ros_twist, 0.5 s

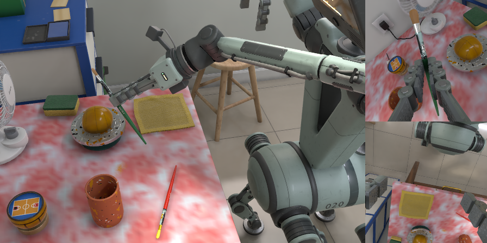R 306 -131 286, 0 0 -100, 0 100 0, 116. L 667 61 231, 80 -20 -56, -39 -89 -24, 9. Camera 652 729 751, -14 -73 -67, -98 19 -1

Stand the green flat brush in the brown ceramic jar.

right_twist: {linear: {x: 0.000, y: 0.000, z: 0.000}, angular: {x: 0.00, y: 0.00, z: 0.00}}
right_gripper: {position: 0.116}
left_twist: {linear: {x: 0.109, y: 0.215, z: 0.036}, angular: {x: -0.46, y: -0.51, z: 0.64}}
left_gripper: {position: 0.006}
